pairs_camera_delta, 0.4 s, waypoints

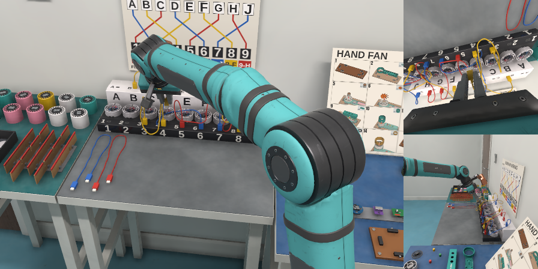R -103 -102 1254, 7 39 92, -99 -7 11, 13. Base. Camera 1607, 0 -81 -59

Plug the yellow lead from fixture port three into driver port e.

position x=+43 y=-51 z=+76 rotation rx=+22.9 ry=+1.8 rz=-2.4 grip=-13 | base forward=+0 left=+0 turn_left=+0.0
